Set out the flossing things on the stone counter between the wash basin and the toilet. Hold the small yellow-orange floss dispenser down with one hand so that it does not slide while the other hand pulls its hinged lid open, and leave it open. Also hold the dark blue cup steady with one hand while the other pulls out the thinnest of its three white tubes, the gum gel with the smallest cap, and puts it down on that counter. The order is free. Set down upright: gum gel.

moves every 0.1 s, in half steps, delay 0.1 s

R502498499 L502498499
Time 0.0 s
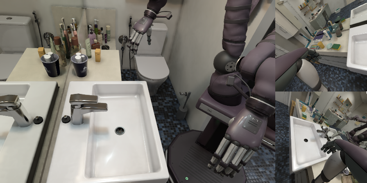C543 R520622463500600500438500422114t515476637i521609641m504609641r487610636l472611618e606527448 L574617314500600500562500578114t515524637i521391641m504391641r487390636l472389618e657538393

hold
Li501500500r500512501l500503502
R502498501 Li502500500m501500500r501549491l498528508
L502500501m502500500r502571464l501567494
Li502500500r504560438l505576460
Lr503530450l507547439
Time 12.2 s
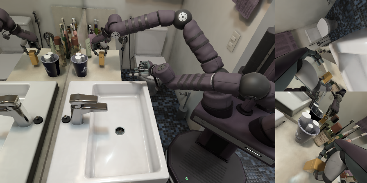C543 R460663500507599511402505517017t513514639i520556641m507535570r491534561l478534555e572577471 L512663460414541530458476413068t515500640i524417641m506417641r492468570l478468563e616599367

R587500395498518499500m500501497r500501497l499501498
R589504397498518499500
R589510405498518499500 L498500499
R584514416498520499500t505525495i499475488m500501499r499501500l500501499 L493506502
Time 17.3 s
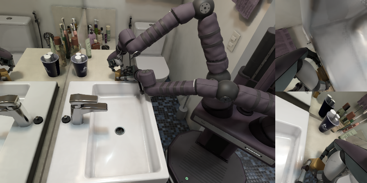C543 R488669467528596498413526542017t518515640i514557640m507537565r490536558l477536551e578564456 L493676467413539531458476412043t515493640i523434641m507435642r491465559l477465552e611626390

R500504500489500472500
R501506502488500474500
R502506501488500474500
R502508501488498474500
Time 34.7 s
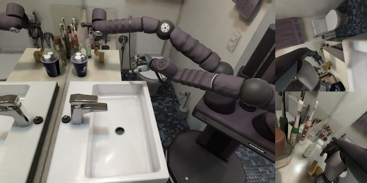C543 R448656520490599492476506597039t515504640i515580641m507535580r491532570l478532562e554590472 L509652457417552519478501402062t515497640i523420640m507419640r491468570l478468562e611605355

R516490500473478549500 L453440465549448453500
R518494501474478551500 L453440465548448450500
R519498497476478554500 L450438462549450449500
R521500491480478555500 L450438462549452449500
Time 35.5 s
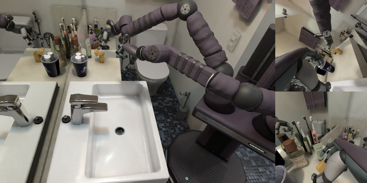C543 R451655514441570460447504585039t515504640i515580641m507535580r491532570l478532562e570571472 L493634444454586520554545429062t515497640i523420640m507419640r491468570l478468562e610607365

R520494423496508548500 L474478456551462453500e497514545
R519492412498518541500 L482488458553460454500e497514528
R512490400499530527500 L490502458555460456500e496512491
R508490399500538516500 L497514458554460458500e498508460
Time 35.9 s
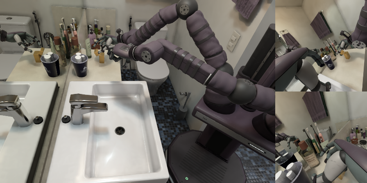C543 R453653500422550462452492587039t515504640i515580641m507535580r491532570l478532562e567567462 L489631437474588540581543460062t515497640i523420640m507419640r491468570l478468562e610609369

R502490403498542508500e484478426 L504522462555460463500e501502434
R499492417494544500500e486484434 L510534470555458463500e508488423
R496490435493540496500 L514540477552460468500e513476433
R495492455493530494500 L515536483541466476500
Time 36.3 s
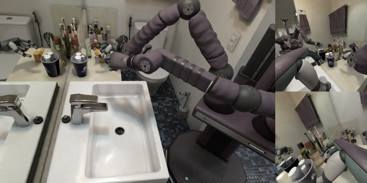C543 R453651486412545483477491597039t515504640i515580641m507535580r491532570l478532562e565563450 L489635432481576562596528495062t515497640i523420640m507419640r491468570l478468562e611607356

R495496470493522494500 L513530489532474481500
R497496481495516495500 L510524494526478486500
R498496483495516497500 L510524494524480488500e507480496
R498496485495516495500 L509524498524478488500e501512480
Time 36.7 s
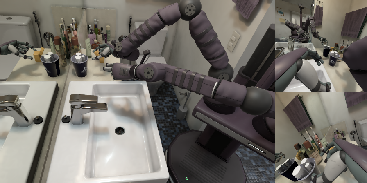C543 R452651481412548495491495599039t515504640i515580641m507535580r491532570l478532562e564562447 L490640430477565573597516516062t515497640i523420640m507419640r491468570l478468562e613601353

R498496485493518494500 L509526498524474486500
R497496489493518494500 L504522501524474486500
R497498489493516494500 L499514502521474489500
R500498494495512495500 L497506503516480494500
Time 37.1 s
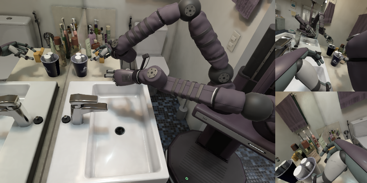C543 R451651479414551502502499600039t515504640i515580641m507535580r491532570l478532562e563563446 L490645430472557577595504532062t515497640i523420640m507419640r491468570l478468562e612609347

hold
L502498501504496499500
hold
hold
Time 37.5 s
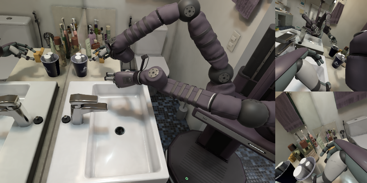C543 R451651479415552505506500600039t515504640i515580641m507535580r491532570l478532562e563563446 L489645431467553578592500538062t515497640i523420640m507419640r491468570l478468562e611612347

hold
hold
hold
R499496502
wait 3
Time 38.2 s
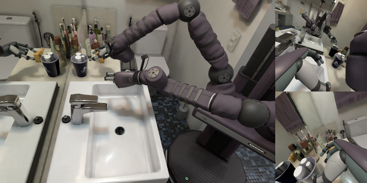C543 R450651479415552505506500600039t515504640i515580641m507535580r491532570l478532562e563563446 L489645431468553578592500538062t515497640i523420640m507419640r491468570l478468562e611612347

hold
Rt500498501i501504501m500500504r500500501
Rt500490501i502513501m499501520r500499513l500498505
Rt501482500i504522500m497530548r498510541l498498530
Rt500476497i505524499m497556554r497543561l494525558
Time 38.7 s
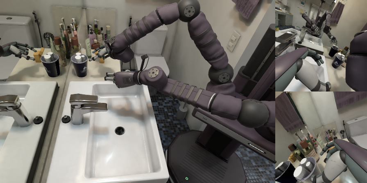C543 R450651479415552505506500600057t515494641i517593642m506538604r491531587l478528571e563563446 L489645431468553578592500538062t515497640i523420640m507419640r491468570l478468562e611612347

Rt500482497i504517499m499562537r496569550l491567553
Rt500489497m500540512r497565524l494574527
Rm500525501r500537503l498553499
Rr500516499l503522492
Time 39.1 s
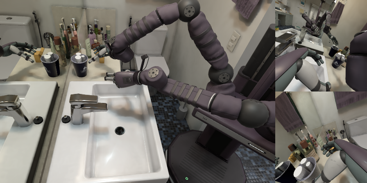C543 R450651479415552505506500600114t515476637i521609641m504601640r487604637l469602623e563563446 L489645431468553578592500538062t515497640i523420640m507419640r491468570l478468562e611612347

Rr501506499l503509495
hold
hold
hold
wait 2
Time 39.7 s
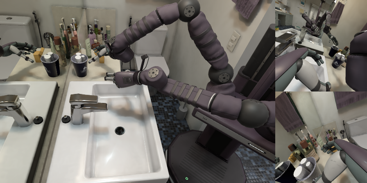C543 R450651479415552505506500600114t515475637i521610641m504609640r488610636l472607620e563563446 L489645431468553578592500538062t515497640i523420640m507419640r491468570l478468562e611612347

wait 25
R484512500t500502501i500498500m500498500r500498500l500503499 Lt500503500i500497500m500498500
R465528501 Lt500515500i500485500m500486500
R448544501500502500500 Lt500522499i500477500m500478500
R444546502
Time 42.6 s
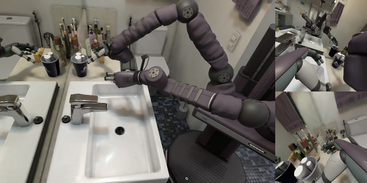C543 R446654479415553505506500600114t515477638i521608641m504608640r488608636l472609619e558568446 L489645431467553578592500538080t515505640i523410641m507411641r491468570l478468562e611612347

R444544502 Lt500510499
R446540502 Lt500503500
R454534502
R462526503
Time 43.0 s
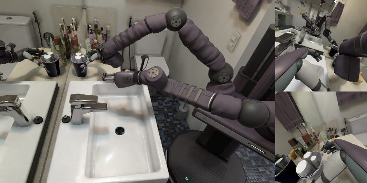C543 R436663479415553506507500600114t515477638i521607641m504607640r488608636l472609619e549578445 L489645431467553578592500538108t515520639i523396640m507397640r491468570l478468562e611612347

R479514501
R492504500
hold
hold
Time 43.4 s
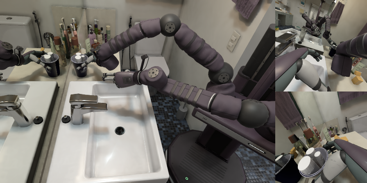C543 R432666480415552506507500600114t515477638i521607641m504607640r488608636l472609619e547581445 L489645431468553578592500538108t515520639i523396640m507397640r491468570l478468562e611612347

hold
Rt500508502i500496500m500495500r500495500l500494502
Rt500510502l500492502
Ri500496500m500495500r500495500l500493501
Rt500505500i500496500m500495500r500495500l500496500
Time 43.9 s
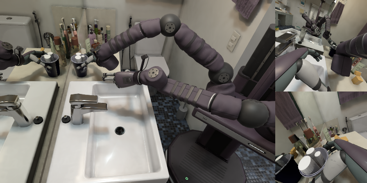C543 R431666480415552506507500600102t515487640i521604641m504603640r488603636l472601621e547581445 L489645431468553578592500538108t515520639i523396640m507397640r491468570l478468562e611612347

Rt500503500i500496500m500495500r500495500l500496500
Rt500503500i500496500m500495500r500495500l500496500
Rt500499500i500495500m500495500r500495500l500496500
Ri500495500m500495500r500495500l500496500
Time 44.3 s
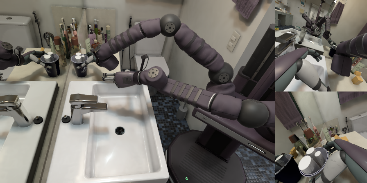C543 R431666479415552505507500600094t515489640i521598641m504596640r488597636l472596621e547581445 L489645431468553578592500538108t515520639i523396640m507397640r491468570l478468562e611612347

Ri500495500m500495500r500495500l500496500
Ri500495500m500495500r500495500l500496500
Ri500495500m500495500r500495500l500496500
Ri500495500m500495500r500495500l500496500
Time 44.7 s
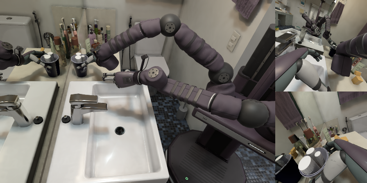C543 R432666480415552506507500600089t515487640i521592641m504590640r488591636l472591621e547581445 L489645431468553578592500538108t515520639i523396640m507397640r491468570l478468562e611612347

Ri500495500m500495500r500495500l500496500
Ri500495500m500501500r500495500l500496500
Rt500502500i501500500m501500500l500498500
Rt500508501i500499500m500499500
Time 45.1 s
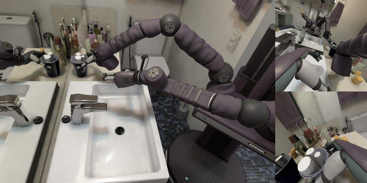C543 R432666480415552506507500600087t515486639i521589641m504589641r488585636l473586621e547581445 L489645431468553578592500538108t515520639i523396640m507397640r491468570l478468562e611612347

Rt500512502i500496500m500497500
Rt500513502i500493500m500496500
R506494502501498502500
R524486502501488502500i500492499m500495499r500499500l500499500
R548476500500478500500
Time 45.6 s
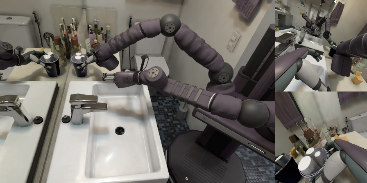C543 R432665479415552505506500600085t515489640i521589641m504589641r488584636l473586621e548580445 L489645431468553578592500538108t515520639i523396640m507397640r491468570l478468562e611612347

R577472497500470500500
R599476493500470500500 L504496499
R612484490500470500500
R615490487500474500500t502512502
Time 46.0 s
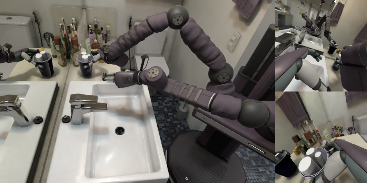C543 R445662478415552491489500599084t514489640i521589640m504588640r488584636l473586621e558568447 L489645431468553578592500538108t515520639i523396640m507397640r491468570l478468562e611612347

R615494488500474500500
R613498486499476502500
R613500488499474502500
R611504487500474500500
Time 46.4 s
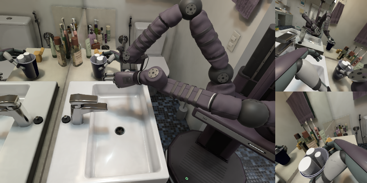C543 R465661475418552478473499596084t514489640i521589640m504588640r488584636l473586621e569559450 L489645431468553578592500538108t515520639i523396640m507397640r491468570l478468562e611612347

R601508491500472500500
R589512492500474500500t503512502i499493500
R565516496500474500500
R544516497500478500500
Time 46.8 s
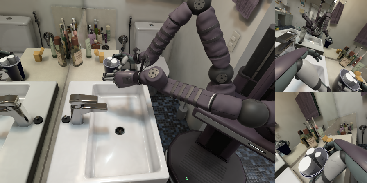C543 R483663472422552465458499591085t515489640i521589640m504588640r488584636l473586621e575556451 L489645431468553578592500538108t515520639i523396640m507397640r491468570l478468562e611612347

R523510500
R511504499498492501500
hold
hold
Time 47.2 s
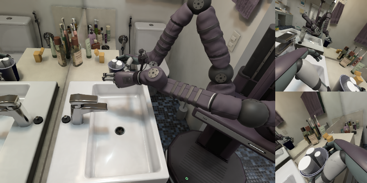C543 R486666471426552458450499587084t516489640i520589640m504588640r488584636l473586621e574557453 L489645430468553578592500538108t515520639i523396640m507397640r491468570l478468562e611612347

R504498499500500500500t500512502
Rt500509501i500494500m500497500
Rt500503500i500498500m500499500
R502498501t500499500i500501500m500501500r500501500l500501500
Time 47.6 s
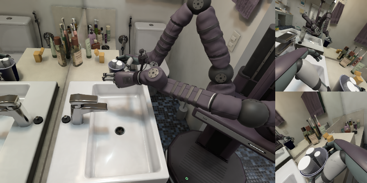C543 R487666471426552458450499587085t516489640i521589641m504589641r488584636l473586621e574557453 L489645431468553578592500538108t515520639i523396640m507397640r491468570l478468562e611612347

Rt500497500i500503500m500503500r500504500l500504500
Rt500496501i500505500m500505500r500506500l500506500
Rt500488498i500518500m500518500r500523500l500521499
Ri500516500r500521500l500518499
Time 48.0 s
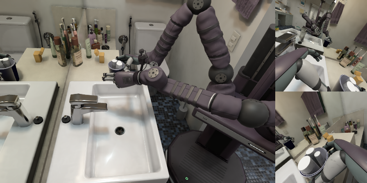C543 R487666471426552458450500587099t516482640i521597641m504596641r488593636l472596622e574557453 L489645431468553578592500538108t515520639i523396640m507397640r491468570l478468562e611612347

Rt499492497i500510500
Rt499499500l500503499
Rl500503499
hold
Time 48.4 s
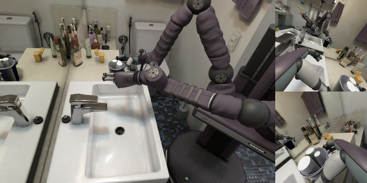C543 R487666471426552458450500587114t515476638i521607641m504608640r488608636l472609619e574557453 L489645431468553578592500538108t515520639i523396640m507397640r491468570l478468562e611612347

hold
R506496502
R526480513
R547462527501500498500 L503498503
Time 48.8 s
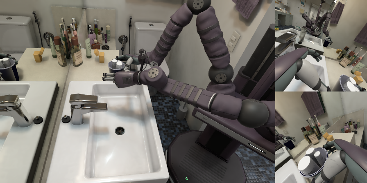C543 R487665472426552457450500587114t515477638i521607641m504608640r488608636l472610619e575556453 L489645431468553578592500538108t515520639i523396640m507397640r491468570l478468562e611612347

R563444537506492493500 L503504511
R564438539512480487500 L504512524
R550438532520468480500 L502522542
R535444524524458473500 L502530556
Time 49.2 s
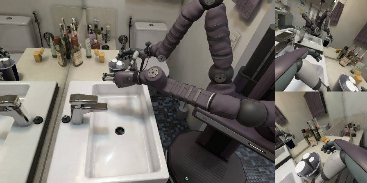C543 R498655477434559454442498581114t515477638i521607641m504608640r488608636l472610619e589549450 L489647434468553578592500538108t515520639i523396640m507397640r491468570l478468562e610614349

R518442519526456472500 L503538569
R504436524524458473500 L505544576
R491442520517472482500 L504546582
R480462511506490491500 L503548585
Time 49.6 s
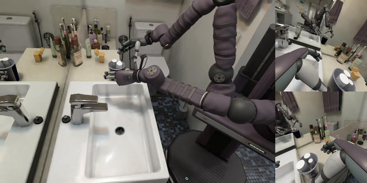C543 R500646481457575450424499565114t515477638i521607641m504608640r488608636l472610619e597545447 L490655447468553578592500538108t515520639i523396640m507397640r491468570l478468562e608621359

R479484501499502498500 L497546582
L492546579
L489540567
L488532553
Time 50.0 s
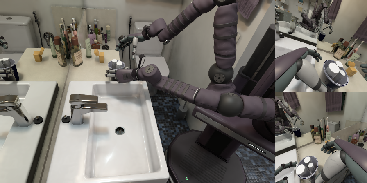C543 R497644481457575450424501565114t515477638i521607641m504608640r488608636l472610619e597545447 L488663461468553578592500538108t515520639i523396640m507397640r491468570l478468562e608628374

L491520535
hold
L500502506
hold
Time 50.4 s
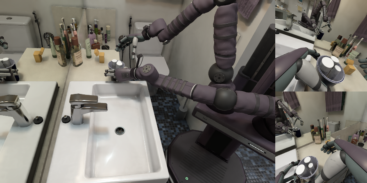C543 R497644481457575450424500565114t515477638i521607641m504608640r488608636l472610619e597545447 L487666466468553578592500538108t515520639i523396640m507397640r491468570l478468562e609631383

hold
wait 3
L505496497
hold
hold
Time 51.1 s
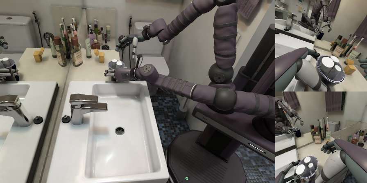C543 R497644481457575450424500565114t515477638i521607641m504608640r488608636l472610619e597545447 L487666466468553578592500538108t515520639i523396640m507397640r491468570l478468562e609631383

hold
hold
Ri499501500m500492500r500498500
Rt500499500i498501500m500467493r500476499l499490505
Ri496502500m501441471r501442482l499458506
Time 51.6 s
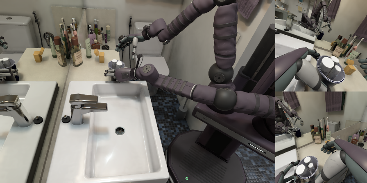C543 R497644481457575450424500565110t515477638i520608641m504596640r488602636l472608620e597545447 L487666466468553578592500538108t515520639i523396640m507397640r491468570l478468562e609631383

Rt500498500i495501500m502440449r503432453l503425482
Rm502463454r503452440l507433445
Rr503481459l507468440
Rm501497491l503496465
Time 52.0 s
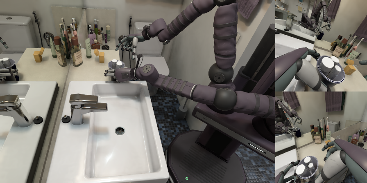C543 R497644481457575450424501565082t515476637i515609641m506536587r491532578l478528575e597545447 L487666466468553578592500538108t515520639i523396640m507397640r491468570l478468562e609631383

Rt500499500m501499493r500500492l500503489
Rl500501496
Rm500500496l500501497
Rr500500499
